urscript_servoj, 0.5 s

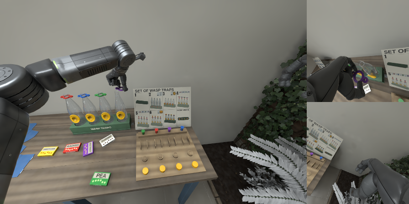R joints 125 79 -78 102 89 -101 26, 378 -441 481, 0 0 -100, 100 -8 0, 52, tips 15 13 124, 24 80 125, 7 80 125, -10 40 66, -21 39 59. L joints 109 23 -95 75 69 -99 91, 590 171 355, -1 0 -100, -72 -70 1, 20, tips 17 -22 107, 17 -70 108, 6 -44 65, -10 -42 58, -22 -40 53. Torso joints 356. Base. Head 0 36. Camera 83 -2 644, 81 0 -59, 0 -100 0
servoj([2.1783, 1.3829, -1.3585, 1.7763, 1.5493, -1.7575, 0.4535]) # right
rq_move(117) # right
set_thumb([0.015, 0.013, 0.124]) # right
set_index([0.024, 0.080, 0.125]) # right
set_middle([0.007, 0.080, 0.125]) # right
set_ring([-0.010, 0.040, 0.066]) # right
set_little([-0.021, 0.039, 0.059]) # right
servoj([1.8984, 0.4065, -1.6656, 1.3094, 1.2047, -1.7280, 1.5826]) # left
rq_move(202) # left
set_thumb([0.017, -0.022, 0.107]) # left
set_index([0.017, -0.070, 0.108]) # left
set_middle([0.006, -0.044, 0.065]) # left
set_ring([-0.010, -0.042, 0.058]) # left
set_little([-0.022, -0.040, 0.053]) # left
set_torso([0.356])
set_base([0.000, 0.000, 0.0000])
set_head([0.0016, 0.6271])

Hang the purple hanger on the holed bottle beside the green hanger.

servoj([2.1810, 1.3827, -1.3565, 1.7745, 1.5505, -1.7613, 0.4524]) # right
rq_move(118) # right
servoj([1.8513, 0.3238, -1.7348, 0.9207, 1.1707, -1.6536, 1.5075]) # left
rq_move(242) # left
set_thumb([0.016, -0.024, 0.105]) # left
set_index([0.018, -0.065, 0.106]) # left
set_ring([-0.010, -0.041, 0.059]) # left
set_little([-0.021, -0.040, 0.053]) # left
set_torso([0.355])
set_base([0.000, 0.000, -0.0001])
set_head([0.0039, 0.6286])
